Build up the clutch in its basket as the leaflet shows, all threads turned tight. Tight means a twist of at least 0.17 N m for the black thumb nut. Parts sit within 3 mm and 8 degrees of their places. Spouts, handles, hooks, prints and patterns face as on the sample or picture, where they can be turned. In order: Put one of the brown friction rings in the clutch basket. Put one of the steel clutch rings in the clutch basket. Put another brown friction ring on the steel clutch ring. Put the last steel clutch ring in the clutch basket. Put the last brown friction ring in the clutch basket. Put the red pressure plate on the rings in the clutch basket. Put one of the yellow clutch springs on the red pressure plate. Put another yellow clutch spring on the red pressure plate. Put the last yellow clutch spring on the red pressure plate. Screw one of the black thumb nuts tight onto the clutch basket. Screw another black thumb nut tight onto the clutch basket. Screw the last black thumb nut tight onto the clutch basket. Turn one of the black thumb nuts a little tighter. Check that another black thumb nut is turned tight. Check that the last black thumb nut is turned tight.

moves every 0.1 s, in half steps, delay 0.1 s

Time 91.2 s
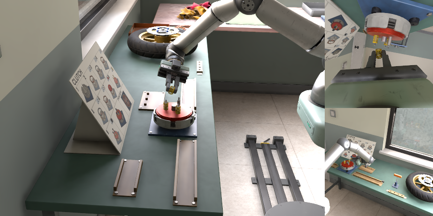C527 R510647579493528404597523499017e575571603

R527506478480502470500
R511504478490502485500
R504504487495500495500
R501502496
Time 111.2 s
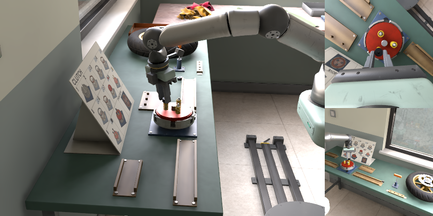C527 R503652569516598512562499422027e581575547

R500500500498492500500
R502500500494456497500
R502502500487418494500e504482512
R503500504483402492500
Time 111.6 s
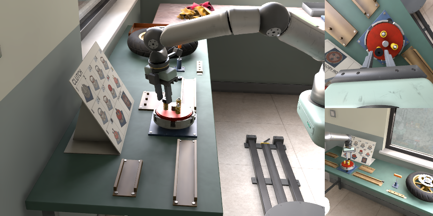C527 R503652569514598511578496438032e581574548

R503500504483400492500
R503500504485400492500
R502500500487400492500
R502500500487400494500e503482520
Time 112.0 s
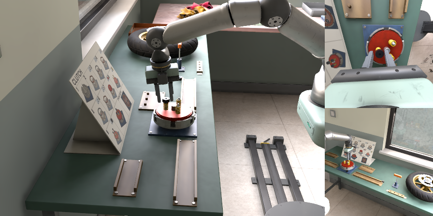C527 R504653569512599510598487511032e582568553

R500500502485400494500
R500500500485400494500
R500500502487400496500
R500500500489400495500
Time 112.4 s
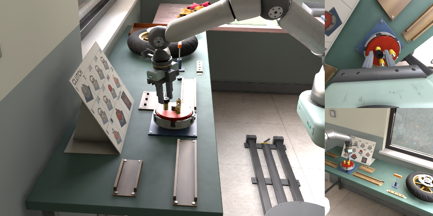C527 R504653570510599507561488578032e583564558

R500500498489400495500
R500502500489400495500
R500500500490398497500e501486524
R500500500490398497500
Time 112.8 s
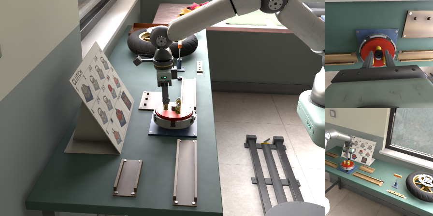C527 R504653570507600506488495599032e583561565

R500500500490400497500
R500500502492400499500
R500500500494398499500
R500502498494398499500
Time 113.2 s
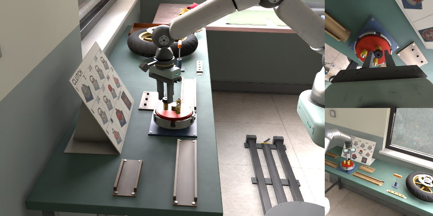C527 R504653570505600504421501562032e584558572

R500502500492400499500
R500500500494400499500
R500500500494400501500
R500500500494400501500
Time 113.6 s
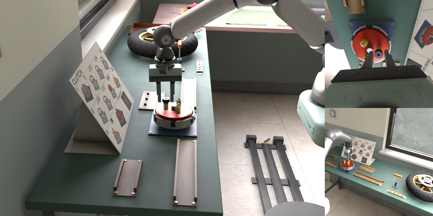C527 R504653569503600502401503488032e583557579

R500500502496398503500e503496524
R500500500496398503500
R500500498496406503500
R500500502498442500500
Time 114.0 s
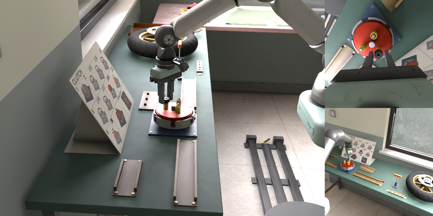C527 R504653569501600500437501422032e584556585

hold
R500500500500498500500
R500500500500500500482
hold
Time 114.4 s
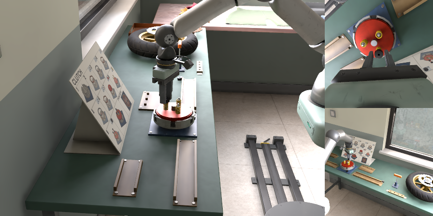C527 R504653570501600500452500412032e584556587

hold
hold
R500502500500508500500
R500502500500546500500
R500502500500586500500
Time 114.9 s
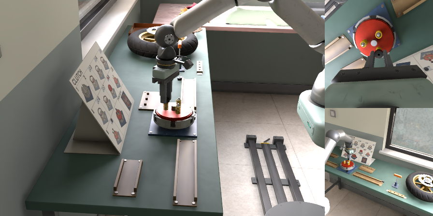C527 R504653570501600500449500414024e584556587

R500502500500602500500
R500502500500604500500
R500502500500604500500
R500502500502604500500
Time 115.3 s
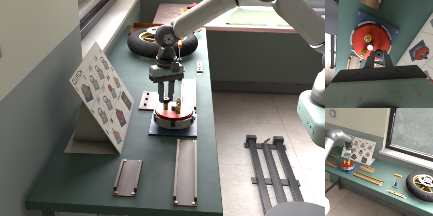C527 R504653570501600499405500469024e584555582

R500502500502604500500
R498502500500604500500e505500463
R498502500500606500500
R498502500502606500500
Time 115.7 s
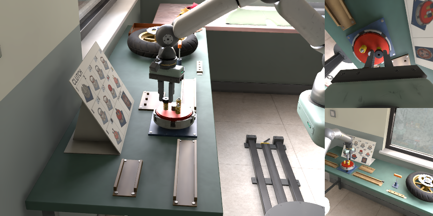C527 R504653570500600499412501547024e585555575

R498502500502604500500
R498502500502604500500
R498502500500604502500
R498502500500606502500
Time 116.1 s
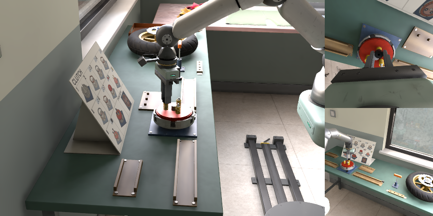C527 R504653569500600500474500596024e586556568

R498500500502604500500
R498500500502604500500
R498500500500606500500
R498500502500604500500e501514466
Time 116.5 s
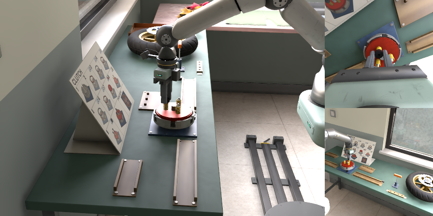C527 R504653569500600500552500586024e586558562

R498500502502604500500
R498500502502604500500
R498500502502604500500
R498500502502606500500
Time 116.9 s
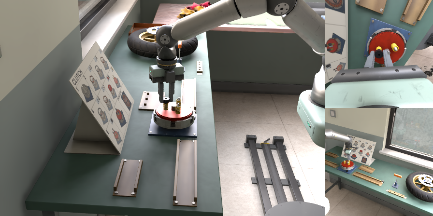C527 R504653569500600500598500522024e587561555

R498500502502606500500
R500500502502604500500
R500500502502604500500
R500500502502606500500e500524470
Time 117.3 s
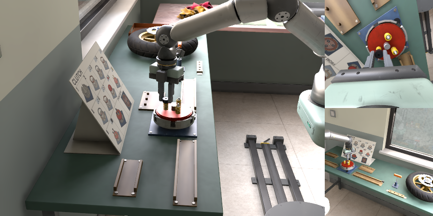C527 R504653569500600500583500444024e587564549

R500500502500606500500
R500500502500596500500
R500500502502558500500
R500500500502520500500
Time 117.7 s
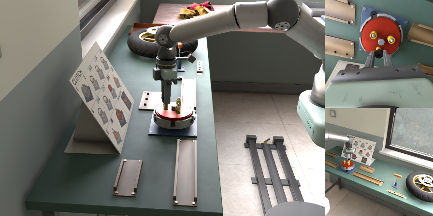C527 R504653569500600500519500402024e587568544

hold
hold
R500500500500500500510
R500500500500500500508
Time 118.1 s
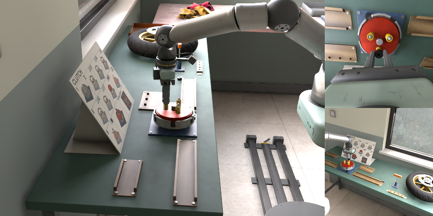C527 R504653569500600500510500400024e587569543

R500500500502492500500
R500500500502456500500
R500500500500416500500
R500500502500400500500e501484520
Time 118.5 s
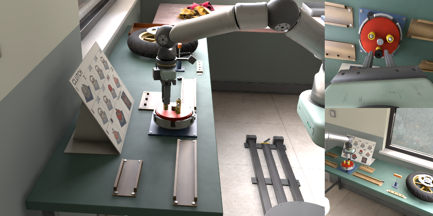C527 R504653569500600500524500403032e587568544

R500500500500398500500
R500500500500398500500
R500500500500398498500
R500500500500400498500
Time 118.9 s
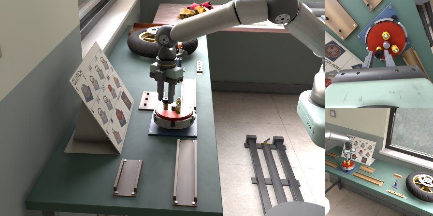C527 R504653570500600501586500448032e587564549

R500500500500398500500
R500500500500398500500e501486522
R500500500500398500500
R500500500500398500500
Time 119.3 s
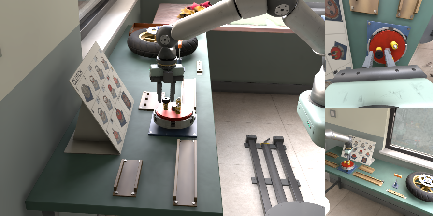C527 R504653570500600501597500524032e587561555

R500498502500398500500
R500500500500398498500
R500500498500400498500
R500500500500400500500
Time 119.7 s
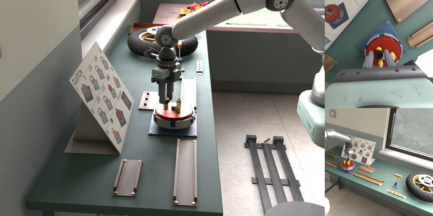C527 R504653570500600500551500586032e586558562

R500500500500398500500e499492524
R500500500500398500500
R500500498500398500500
R500500502500398498500
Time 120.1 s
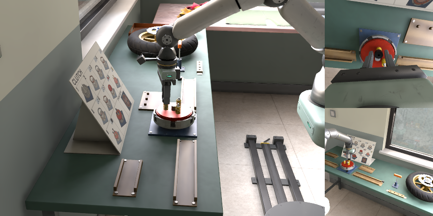C527 R504653569499600500476500597032e586556568

R500500500500398498500
R500500500500398500500
R500500500500398500500
R500500500500400500500e497500523
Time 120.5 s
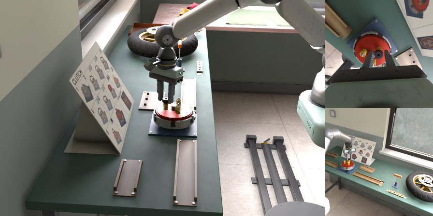C527 R504653569500600500414500551032e585555575

R500500500498406500500
R502500500498442500500
R500500502500480500500
R500500498
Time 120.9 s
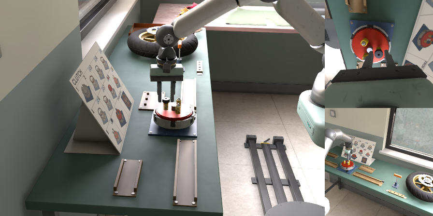C527 R504653570500600499401500489032e585555580

R500500498500502500482
R500500500500502500500
hold
hold
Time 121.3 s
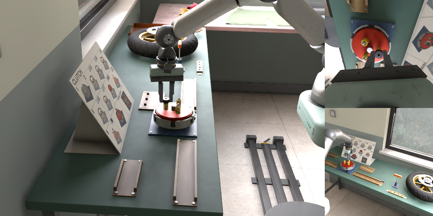C527 R504653569500600500401500488023e585555580

R498500500500508500500
R498500500500546500500
R498500500500588500500
R500500500500606500500
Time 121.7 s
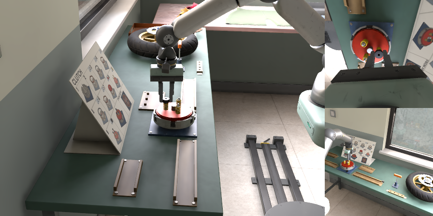C527 R504653569500600499400500503023e585555579

R500500500500608500500
R500500500500608500500
R500500500500608500500e503504461
R500500500500608500500
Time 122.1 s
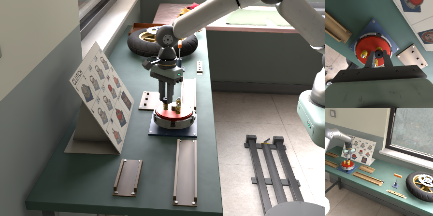C527 R504653569500600499434500575023e586555573

R500500500502608500500
R500500500500608500500
R500500500500608500500
R500500500500608500500
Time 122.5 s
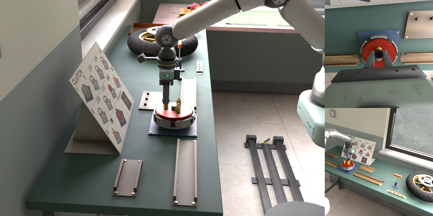C527 R504653569500600500512500599023e586557565

R500500500500608500500
R500500500500608500500
R500500500500606500500
R500500500502608500500e501518464
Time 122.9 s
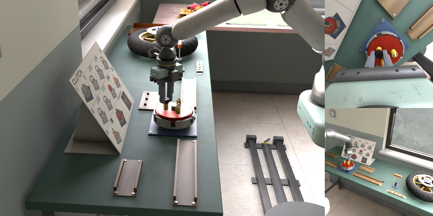C527 R504653569500600500582500558023e587559559

R500500500502608500500
R500500500500608500500
R500500500500608500500
R500500500500608500500
